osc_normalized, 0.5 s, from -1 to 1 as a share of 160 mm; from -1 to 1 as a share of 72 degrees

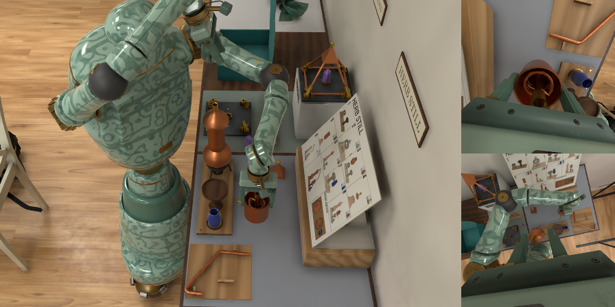R 325 108 587, 29 28 -91, 68 -73 0, 38. L 535 58 144, 7 -8 -99, -76 -65 0, 79. Base. Camera 1113 -612 1400, -47 45 -76, 70 72 -1

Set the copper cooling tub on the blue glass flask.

[0.000, 0.000, 0.000, 0.000, 0.000, 0.000, 0.30, -0.174, -0.104, 0.212, -0.002, -0.001, 0.470, -0.25, 0.000, 0.000, 0.000]
